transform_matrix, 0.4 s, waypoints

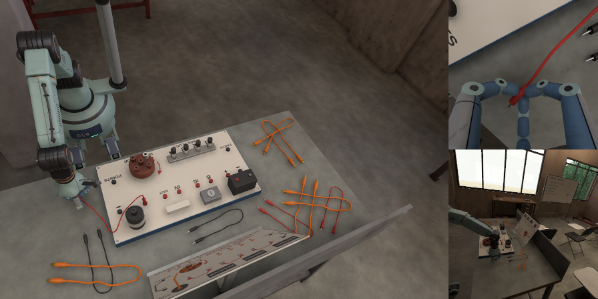R 511 -57 36, 1 -1 -100, 59 -80 1, 10, tips 0 -16 132, 10 6 131, -10 6 131. Base. Camera 1153 115 1047, -52 32 -79, 40 91 10
matrix: 0.804 0.595 0.008 0.511 0.595 -0.804 -0.006 -0.057 0.003 0.009 -1.000 0.036; gripper: 0.010; thumb: 0.000 -0.016 0.132; index: 0.010 0.006 0.131; middle: -0.010 0.006 0.131
base: 0.000 0.000 0.000

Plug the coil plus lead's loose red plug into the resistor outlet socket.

matrix: 0.809 0.588 0.032 0.512 0.588 -0.809 0.008 -0.057 0.031 0.012 -0.999 0.041; gripper: 0.000; thumb: 0.000 -0.007 0.127; index: 0.008 0.001 0.129; middle: -0.007 -0.001 0.128
